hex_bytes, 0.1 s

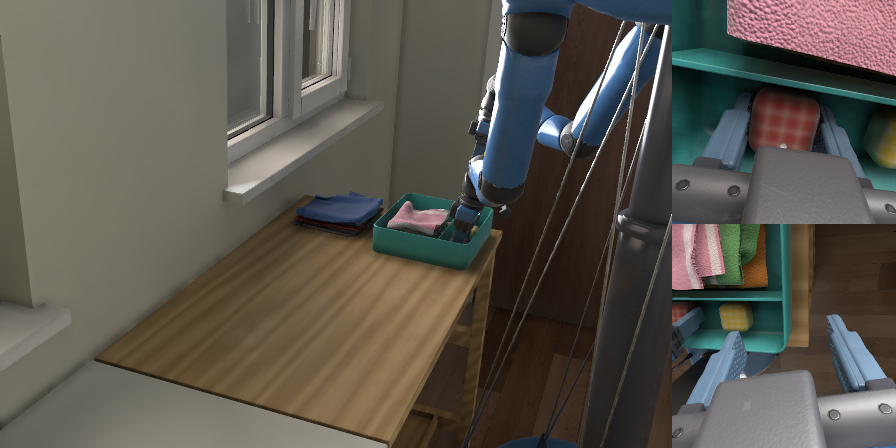R 421 689 2117, -22 97 -10, 25 15 96, 74. L 357 845 1897, -16 98 6, 39 1 92, 56. Base. Camera 875, 2 39 92, 100 -4 0

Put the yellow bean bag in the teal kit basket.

80080080080080080035A8008008008008008006ED800800800
